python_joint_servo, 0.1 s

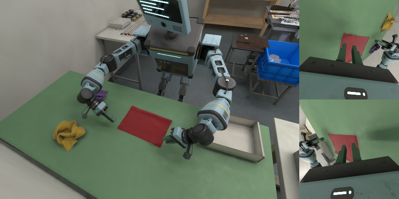R joints 117 25 -86 39 132 -76 10, 702 -163 62, 3 73 -68, -3 -68 -73, 18. L joints 119 27 -91 42 136 -73 11, 702 172 60, 6 -72 -69, 5 -68 73, 18. Torso joints 333. Base. Camera 1038 264 751, -60 -31 -73, -41 91 -5
right.servo_j([2.043, 0.431, -1.505, 0.684, 2.308, -1.322, 0.177])
right.gripper.move(0.018)
left.servo_j([2.070, 0.469, -1.592, 0.737, 2.367, -1.267, 0.191])
left.gripper.move(0.018)
torso.move(0.333)
base.move(0.000, 0.000, 0.000)

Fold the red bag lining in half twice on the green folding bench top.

right.servo_j([2.082, 0.440, -1.564, 0.697, 2.362, -1.321, 0.181])
left.servo_j([2.104, 0.474, -1.632, 0.741, 2.406, -1.275, 0.193])
